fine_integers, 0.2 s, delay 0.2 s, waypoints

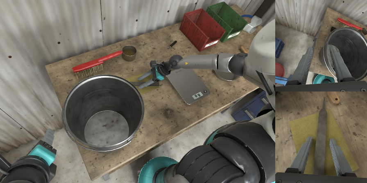R 503 -13 918, 27 59 -76, 90 -44 -2, 44. L 272 447 1282, 63 -9 -77, 31 -88 36, 42. Camera 74 352 1758, 40 -33 -86, -49 -87 11
50326,-1285,91806,-22390,-13947,-8092,4355,27181,44725,128157,26781,6213,9231,4165

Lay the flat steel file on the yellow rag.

49582,-2759,97359,-22388,-13947,-8094,5354,27186,44700,128172,26791,6143,9216,4165
